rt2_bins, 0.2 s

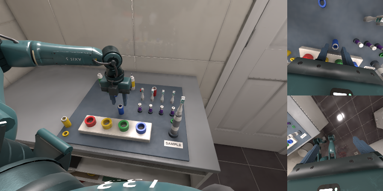R 395 -271 341, 0 0 -100, 0 -100 0, 110. L 408 327 79, 0 0 -100, 34 -94 0, 40. Base. Head 29 42. Camera 103 40 485, 65 36 -67, 48 -88 0

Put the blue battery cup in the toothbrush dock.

0 128 128 128 128 128 128 0 127 128 123 128 128 130 162 128 128 128 128 128
